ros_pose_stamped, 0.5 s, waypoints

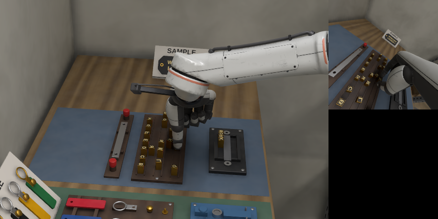R 582 -104 45, 3 -3 -100, 31 -95 4, 5, tips 22 47 176, 22 86 178, 9 62 105, -14 58 94, -30 55 84. Base. Camera 170 947 799, 34 -79 -51, -91 -41 3
pose: {position: {x: 0.5820, y: -0.1044, z: 0.0452}, orientation: {x: 0.987, y: 0.159, z: 0.010, w: 0.017}}
gripper: {position: 0.0055}
thumb: {thumb_x: 0.0217, thumb_y: 0.0471, thumb_z: 0.1763}
index: {index_x: 0.0224, index_y: 0.0862, index_z: 0.1782}
middle: {middle_x: 0.0088, middle_y: 0.0616, middle_z: 0.1053}
ring: {ring_x: -0.0137, ring_y: 0.0576, ring_z: 0.0939}
little: {little_x: -0.0298, little_y: 0.0555, little_z: 0.0845}
base: {forward: 0.0000, left: 0.0000, turn_left: 0.000}

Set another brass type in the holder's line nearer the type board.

pose: {position: {x: 0.5834, y: -0.1042, z: 0.0380}, orientation: {x: 0.987, y: 0.159, z: 0.011, w: 0.017}}
gripper: {position: 0.0015}
thumb: {thumb_x: 0.0207, thumb_y: 0.0511, thumb_z: 0.1763}
index: {index_x: 0.0224, index_y: 0.0812, index_z: 0.1782}
middle: {middle_x: 0.0088, middle_y: 0.0617, middle_z: 0.1057}
ring: {ring_x: -0.0137, ring_y: 0.0576, ring_z: 0.0940}
little: {little_x: -0.0294, little_y: 0.0556, little_z: 0.0846}
